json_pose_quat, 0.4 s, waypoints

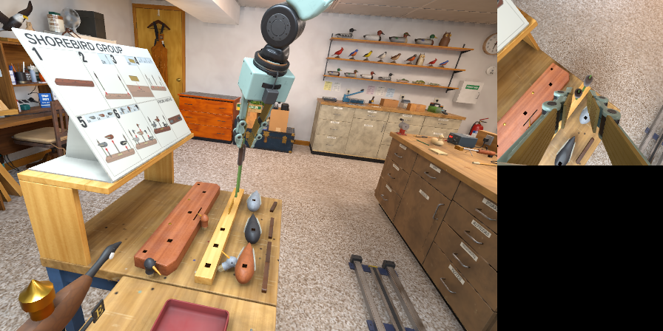R 897 -528 1043, 24 -34 -91, -85 -52 -2, 31. Camera 780 215 1254, 12 -92 -37, -98 -17 9
{"arm": {"position": [0.897, -0.528, 1.043], "rotation": [0.093, 0.852, -0.479, 0.191], "gripper": 0.031}}

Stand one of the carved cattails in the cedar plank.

{"arm": {"position": [0.908, -0.537, 1.005], "rotation": [0.095, 0.849, -0.482, 0.195]}}
